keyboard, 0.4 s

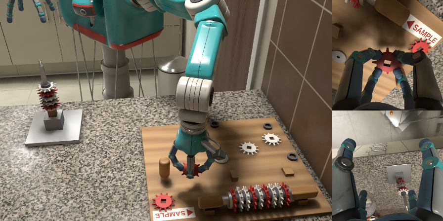R -431 390 1063, 0 100 0, 71 0 -70, 126, tips 0 -73 123, 72 0 123, 0 72 123, -72 0 123. L 61 602 590, 1 100 0, -14 0 -99, 34, tips 0 23 123, 24 0 123, 0 -24 123, -24 0 123. Base. Camera 1568, 0 59 81, 100 0 0

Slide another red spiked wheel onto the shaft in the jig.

L> a69 r51 w36 e3 x15
